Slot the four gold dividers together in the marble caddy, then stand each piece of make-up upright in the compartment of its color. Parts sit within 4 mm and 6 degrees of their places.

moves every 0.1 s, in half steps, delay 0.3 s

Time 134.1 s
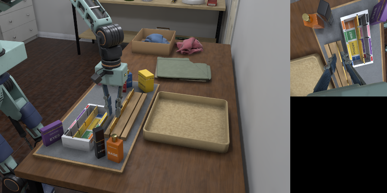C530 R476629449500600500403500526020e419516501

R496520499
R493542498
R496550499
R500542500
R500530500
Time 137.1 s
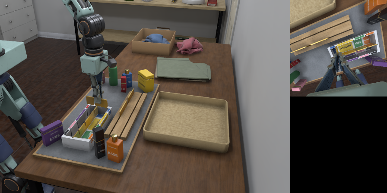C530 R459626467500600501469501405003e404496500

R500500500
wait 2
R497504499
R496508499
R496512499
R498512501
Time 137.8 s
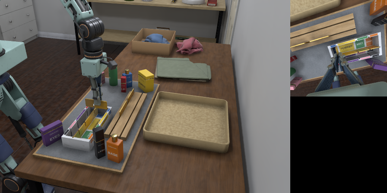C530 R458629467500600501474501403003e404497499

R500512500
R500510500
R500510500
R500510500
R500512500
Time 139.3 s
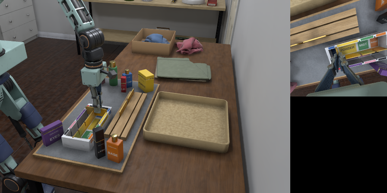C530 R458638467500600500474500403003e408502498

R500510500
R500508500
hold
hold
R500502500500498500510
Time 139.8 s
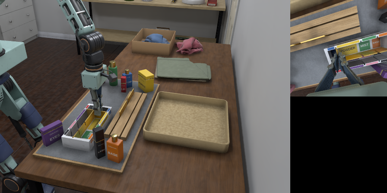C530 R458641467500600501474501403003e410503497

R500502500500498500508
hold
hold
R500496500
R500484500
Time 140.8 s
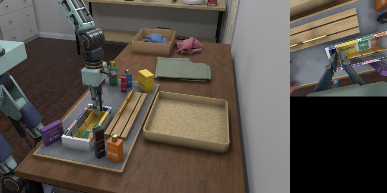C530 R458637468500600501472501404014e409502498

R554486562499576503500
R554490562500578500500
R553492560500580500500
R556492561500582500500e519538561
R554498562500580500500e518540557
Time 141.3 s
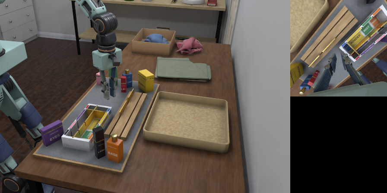C530 R470628481500600500424500435020e409502511

R550502559500574500500e517540547
R546506552501566497500e515540537
R537512540501554497500
R524518525500536500500
R513520512500520500500
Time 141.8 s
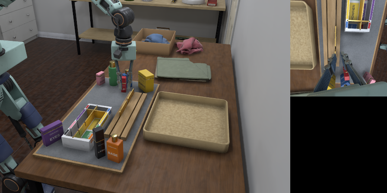C530 R484626497499600500400499502020e414512526

R504512505
R501502502
hold
hold
R500520500
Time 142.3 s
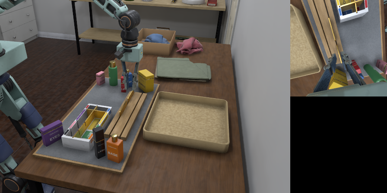C530 R489630502500600500403500525020e416519531

R499540503
R499548503
R500540500
R499528498
R500520500500502500480
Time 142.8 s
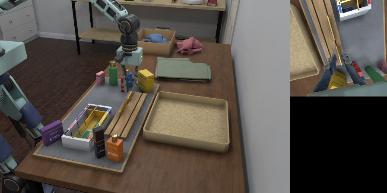C530 R489636502500600500403500525020e418521530

R500510500
hold
R500500500
hold
hold
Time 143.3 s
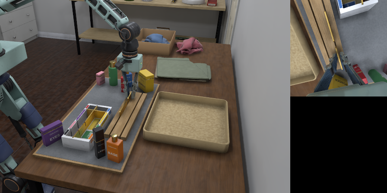C530 R489642502500600500403500526008e420525530

R500496500
R500478500
R499458498500498500500
R491440486500488500500
R480432469500476500500
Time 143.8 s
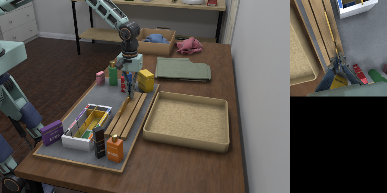C530 R489641502500600500403500526003e419525530

R462440441500454500500
R447456417500434500500
R438470403500422500500e476444438
R435484400501420502500e479454435
R435494400499416503500e479462429
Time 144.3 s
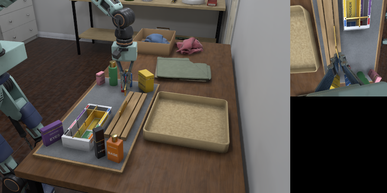C530 R482626493501600500400501499003e414513526

R437500399500416500500e478468425
R434504398500416500500
R436508402500420500500
R444514414498430501500
R456520429498440501500
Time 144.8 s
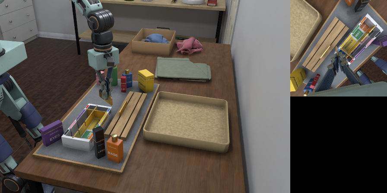C530 R465623466501600501428501431003e408500508

R471524455500460500500
R486524477500480500500
R493516492498492501500
hold
hold
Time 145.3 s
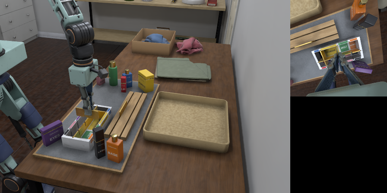C530 R453628447500600501472501404003e404498490

hold
R500502500
R500506500
R502510499
R502510499
R500512500
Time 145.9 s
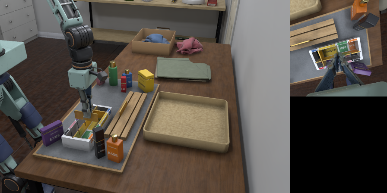C530 R452630447500600500474500403003e404499489

R500512500
R500510500
R500510500
R500512500
R500512500
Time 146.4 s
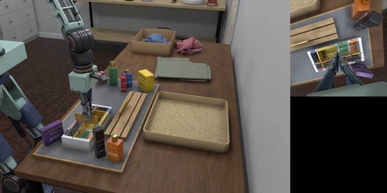C530 R452633447500600500474500403003e406500488

R500510500
R500510500
R500512500
R500512500
R500512500
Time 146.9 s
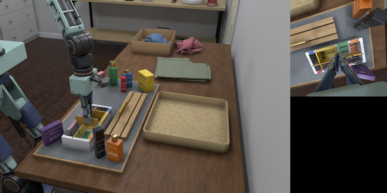C530 R452636447500600500474500403003e407502487

R500512500
R500510500
R500510500
R500510500
R500510500
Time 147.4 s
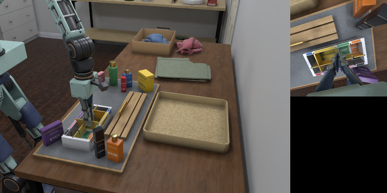C530 R452639447500600500474500403003e408504487

R500506500
hold
hold
R500500500500500500510
R500500500500500500508
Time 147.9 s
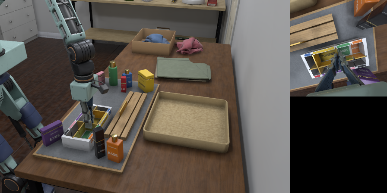C530 R452641447500600500474500403003e409505486

hold
hold
R500494500
R500480500
R504462505500492500500
R512446515500480500500
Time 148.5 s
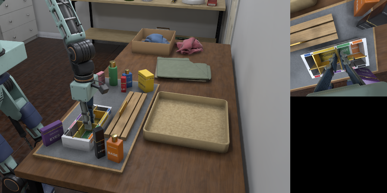C530 R452641447500600500474500403014e409505486

R526448531500460500500
R539460545500438500500
R549478555500426500506
R550486559500422500500
R550490559500422500500e509508514
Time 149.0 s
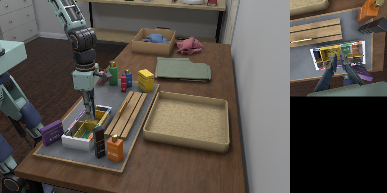C530 R455631450500600500490500400014e405500489

R550492559500420500500
R550494557500422500500
R550496559500422500500
R547500554499426498500
R539508545500438500500
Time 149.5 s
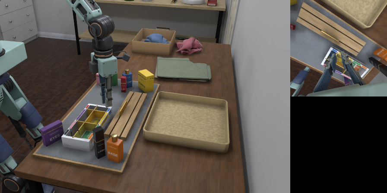C530 R469627466500600500559500419020e406500492

R531514534502454499500
R519522523502470499500
R508518510501486497500
R503508503
R500502500500500500500
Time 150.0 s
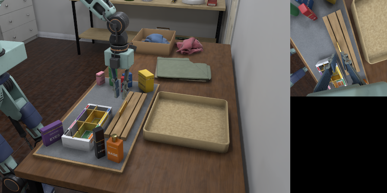C530 R480628479499600500595501468020e411506492

R500500500
hold
R503510497
R507528495499500498500
R508542497
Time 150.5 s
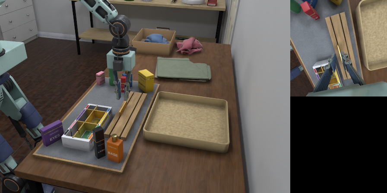C530 R481630480500600500597500475020e412507492

R504546499
R500538500
R500526500
R500514500500500500480
hold
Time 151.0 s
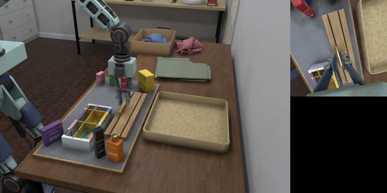C530 R482638480500600500597500475020e415512491

hold
hold
hold
hold
R500488500
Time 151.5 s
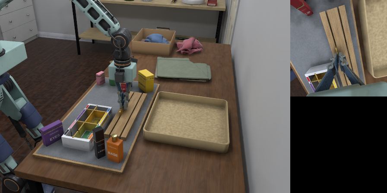C530 R482642480500600500597500475003e417514491

R500468500
R492452490500510500500
R480446473500526500500
R464452453500544500500
R454464436501562502500e471464497
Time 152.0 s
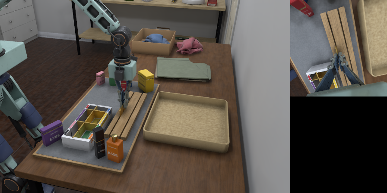C530 R482639480500600500597500475003e415512491

R446474426501574502500
R443482423501578502500
R443486423500578500500
R443490423500578500500
R442492421501578502500
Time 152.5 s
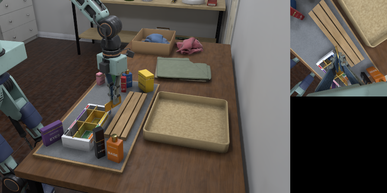C530 R473627466500600500575500434003e408502490

R442498421501578502500
R449504427499572503500
R455510438498562501500
R467516454498546501500
R479520471500528500500
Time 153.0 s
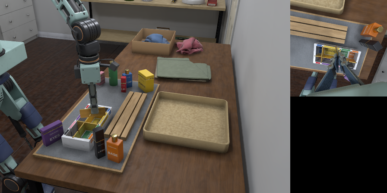C530 R457625445500600500511500401003e403498485

R492518488500512500500
hold
R498502501
hold
R500500500
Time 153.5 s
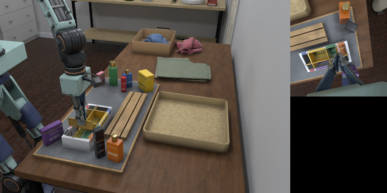C530 R449629434500600500474500403003e403500481

R500502500
R501506502
R501510502
R500512500
R500512500
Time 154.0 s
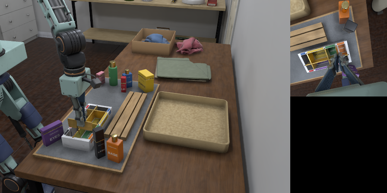C530 R449630434500600500474500403003e403500481

R500512500
R500512500
R500512500
R500510500
R500510500
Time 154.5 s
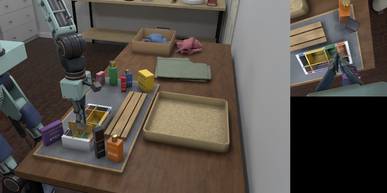C530 R449633434500600500474500403003e404502481

R500510500
R500512500
R500512500
R500512500
R500510500
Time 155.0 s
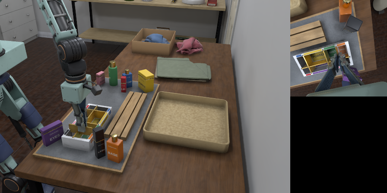C530 R449636434500600500474500403003e406503480

R500510500
R500510500
R500512500
R500512500
R500510500e508508504
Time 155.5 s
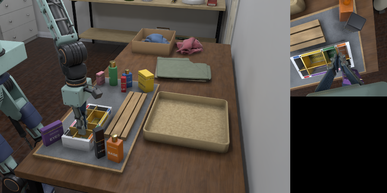C530 R449639434500600500474500403003e407505479

R500506500
hold
R500502500
hold
hold
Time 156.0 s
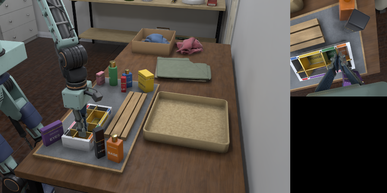C530 R449641434500600500474500403003e408507479

R500502500500500500510
R502502499500500500508
hold
R500500500
R500496500
R500482500
R500464506
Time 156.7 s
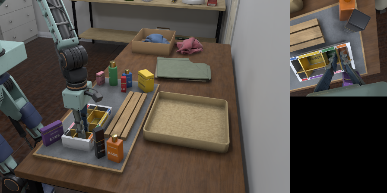C530 R449642434500600500474500403014e408507479

R499448528500502500500
R499440556500504500500
R499446587500508500500
R500458613501510502540
R501470623501510502540
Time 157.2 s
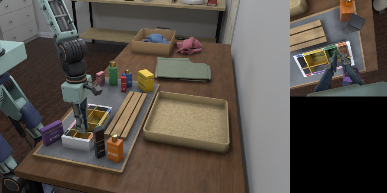C530 R449635437500600500474500404014e405502482

R500476625501510502540
R499478623501512502540
R500480627503512501530
R499482628502510499500e473482569
R498484626500510500500e473486567
